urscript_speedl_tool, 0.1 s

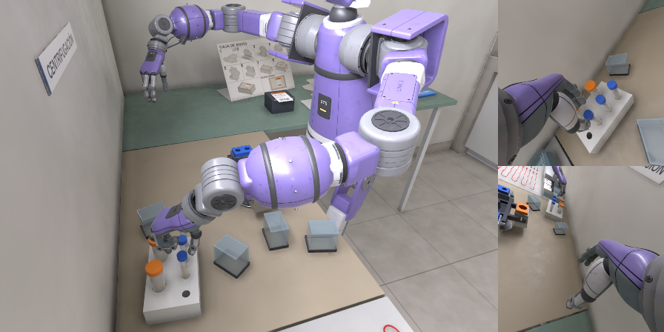R -316 404 1045, 0 100 0, -27 0 -96, 81, tips 15 -1 125, 24 95 126, 6 95 125, -10 40 66. L -144 509 443, 0 100 0, 98 0 -21, 33, tips 14 -23 124, 24 -71 125, 7 -71 125, -10 -40 66. Base. Camera 657, 0 56 83, 100 0 0

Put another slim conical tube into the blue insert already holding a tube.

speedl(in_tool([0.000, 0.000, 0.000, 0.00, 0.00, 0.00]), a=5) # right
rq_move(39) # right
set_thumb([0.000, 0.000, 0.000]) # right
set_index([0.000, 0.000, 0.000]) # right
set_middle([0.000, 0.000, 0.000]) # right
set_ring([0.000, 0.000, 0.000]) # right
speedl(in_tool([-0.001, 0.002, 0.040, 0.00, 0.00, 0.00]), a=5) # left
rq_move(168) # left
set_thumb([0.000, 0.000, 0.000]) # left
set_index([0.000, 0.000, 0.000]) # left
set_middle([0.000, 0.000, 0.000]) # left
set_ring([0.000, 0.000, 0.000]) # left
set_base([0.000, 0.000, 0.00])
